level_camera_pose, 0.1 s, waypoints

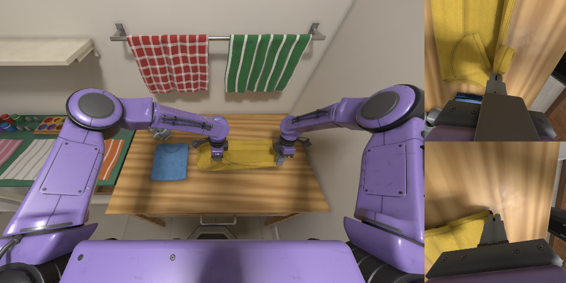R 335 660 342, 0 95 -31, 1 -31 -95, 3. L 19 604 338, 0 100 -3, 1 -3 -100, 2. Base. Head 0 54. Camera 1509, 0 81 58, 100 0 0
R584665336500595469501469405003 L505651334500600497501497400002 B500500500 E500500

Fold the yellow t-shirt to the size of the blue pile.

R584665339500591459501459409002 L505653344500600499501499400002 E501500
